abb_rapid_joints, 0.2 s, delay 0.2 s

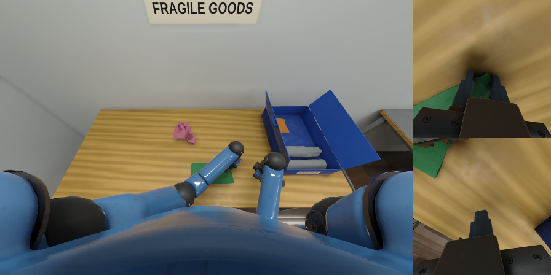R joints 15 -17 128 2 -110 -64, 319 -272 81, 3 2 -100, 76 -65 1, 0. L joints -48 21 72 0 -93 6, 406 -142 14, 0 0 -100, -66 -75 0, 30. Torso joints 718. Base. Head 0 58. Camera 99 0 830, 53 0 -85, 0 -100 0
T_ROB_R: MoveAbsJ [14.7,-16.6,127.7,1.7,-110.0,-63.7], vmax, fine, tool0;
T_ROB_R: g_MoveTo 0.0;
T_ROB_L: MoveAbsJ [-47.7,21.2,71.9,-0.1,-93.1,6.1], vmax, fine, tool0;
T_ROB_L: g_MoveTo 30.4;
Set_torso [718.4];
Set_base [0.0,0.0,0.0];
Set_head [-0.1,57.9];

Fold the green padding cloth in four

T_ROB_R: MoveAbsJ [14.7,-16.5,127.6,1.7,-110.1,-63.7], vmax, fine, tool0;
T_ROB_L: MoveAbsJ [-47.6,21.5,70.8,-0.1,-92.3,6.1], vmax, fine, tool0;
T_ROB_L: g_MoveTo 18.6;
